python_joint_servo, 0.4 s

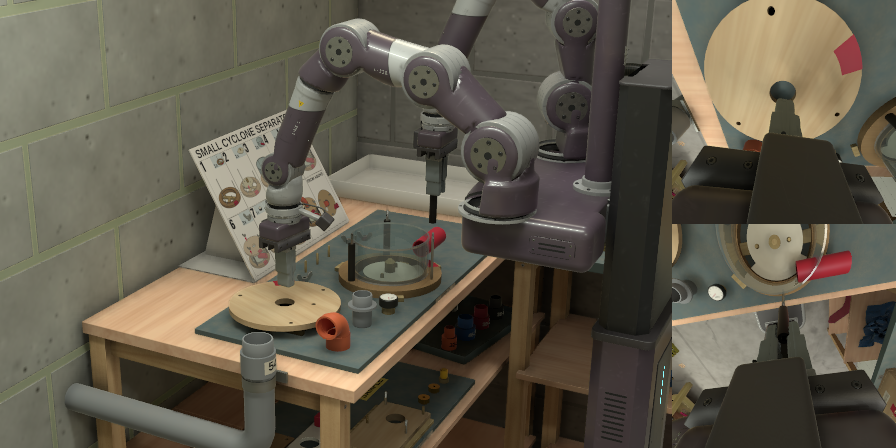R joints -25 0 29 128 -1 23 25, 286 -86 227, 1 0 -100, 1 -100 0, 14. L joints -1 48 18 90 0 24 -9, 478 180 89, -1 0 -100, -18 -98 0, 0. Torso joints 803. Base. Camera -494 1801 876, 44 -83 -34, -88 -47 0
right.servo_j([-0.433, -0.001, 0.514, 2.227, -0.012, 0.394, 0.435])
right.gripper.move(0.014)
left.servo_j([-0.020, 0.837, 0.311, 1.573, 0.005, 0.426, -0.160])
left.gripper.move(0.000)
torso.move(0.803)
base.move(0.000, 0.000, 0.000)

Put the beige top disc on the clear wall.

right.servo_j([-0.435, 0.012, 0.535, 2.231, -0.004, 0.358, 0.441])
right.gripper.move(0.000)
left.servo_j([-0.021, 0.835, 0.312, 1.576, 0.004, 0.424, -0.160])
